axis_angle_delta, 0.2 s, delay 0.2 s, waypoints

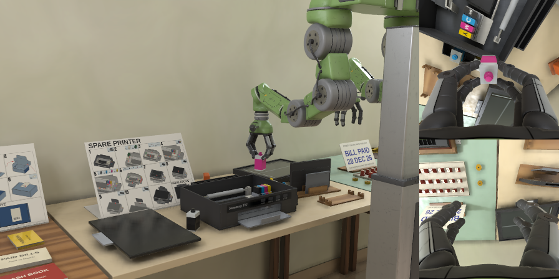R 467 -408 286, 0 0 -100, 0 100 0, 99, tips 19 -58 146, 18 58 146, -18 57 147, -18 -57 146. L 487 112 185, 0 1 -100, 93 38 0, 26, tips 18 20 147, 18 -23 147, -18 -22 146, -18 21 146. Base. Camera -897 1309 567, 81 -55 -17, -56 -83 0

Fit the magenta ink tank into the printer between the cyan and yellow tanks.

right position: 0.1 0.0 0.0; rotation: -0.43 -0.02 0.90 0.7; gripper: 9.9; thumb: 0.0 -0.1 0.0; index: 0.0 0.0 0.0; middle: 0.0 0.0 0.0; ring: 0.0 0.0 0.0
left position: -2.7 -1.7 -0.4; rotation: -0.01 0.07 -1.00 10.0; gripper: 1.2; thumb: 0.0 -1.8 -0.8; index: 0.0 2.6 -1.1; middle: 0.0 2.5 -1.0; ring: 0.0 -2.3 -1.0
base: 0.1 0.0 0.0
